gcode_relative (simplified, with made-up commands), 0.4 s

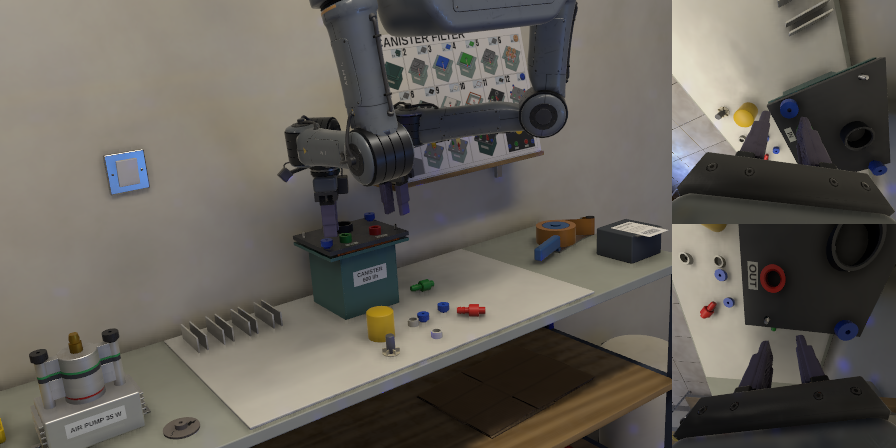R 353 -62 219, -2 -7 -100, 96 27 -4, 34. L 315 142 225, 0 0 -100, 82 -57 0, 38. Base. Camera -977 865 651, 84 -48 -27, -52 -85 -9

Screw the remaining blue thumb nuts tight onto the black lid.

T1 G91 G1 X-51.0 Y-41.1 Z-23.4 A2.1 B0.3 C27.5 S34.1
T2 G91 G1 X-64.9 Y-43.1 Z-26.5 A0.9 B0.9 C14.9 S44.1
